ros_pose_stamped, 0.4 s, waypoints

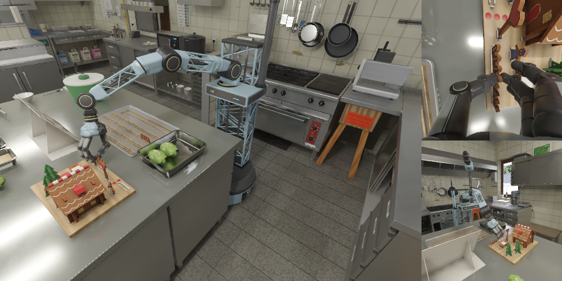R 1009 -144 89, 22 32 -92, 98 -7 21, 2, tips 0 1 169, 30 48 178, 0 27 179, -30 48 178. Base. Camera 1345 827 794, -66 -49 -57, -62 79 3
pose: {position: {x: 1.0086, y: -0.1439, z: 0.0891}, orientation: {x: -0.705, y: -0.681, z: -0.195, w: 0.041}}
gripper: {position: 0.0022}
thumb: {thumb_x: 0.0000, thumb_y: 0.0014, thumb_z: 0.1693}
index: {index_x: 0.0303, index_y: 0.0483, index_z: 0.1781}
middle: {middle_x: 0.0000, middle_y: 0.0269, middle_z: 0.1788}
ring: {ring_x: -0.0303, ring_y: 0.0482, ring_z: 0.1783}
base: {forward: 0.0000, left: 0.0000, turn_left: 0.000}

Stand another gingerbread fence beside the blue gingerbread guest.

pose: {position: {x: 1.0140, y: -0.1369, z: 0.0714}, orientation: {x: -0.704, y: -0.680, z: -0.198, w: 0.040}}
gripper: {position: 0.0000}
thumb: {thumb_x: 0.0000, thumb_y: 0.0025, thumb_z: 0.1690}
index: {index_x: 0.0303, index_y: 0.0486, index_z: 0.1782}
middle: {middle_x: 0.0000, middle_y: 0.0196, middle_z: 0.1767}
ring: {ring_x: -0.0303, ring_y: 0.0486, ring_z: 0.1783}
base: {forward: 0.0001, left: 0.0000, turn_left: 0.000}
